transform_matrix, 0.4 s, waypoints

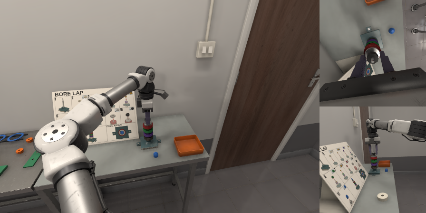R 811 -81 162, -1 0 -100, -100 8 1, 37. Base. Camera 258 -20 551, 85 -19 -50, -22 -98 0
matrix: -0.078 -0.997 -0.007 0.811 -0.997 0.078 0.004 -0.081 -0.003 0.007 -1.000 0.162; gripper: 0.037
base: 0.000 0.000 0.000

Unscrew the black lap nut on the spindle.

matrix: -0.805 -0.593 -0.009 0.811 -0.593 0.805 0.001 -0.081 0.006 0.007 -1.000 0.162
